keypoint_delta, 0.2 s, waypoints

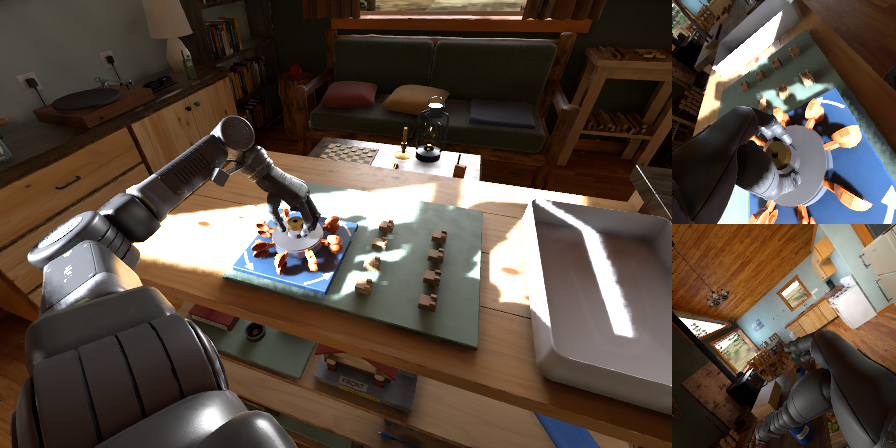R 495 -67 -122, 73 9 68, 68 -23 -70, 96, tips 15 -12 123, 21 106 124, 4 106 125, -13 107 122, -28 104 102. L -112 456 537, 0 100 -3, -98 1 20, 38, tips 15 -21 125, 23 -72 125, 7 -77 126, -10 -40 65, -22 -39 57. Base. Head 49 38. Camera 533, -3 64 77, 100 4 0

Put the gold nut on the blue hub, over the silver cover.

R497499498 L504495504496500478505501525t500500500i500500500m498500500r500500500l501500502 E496499
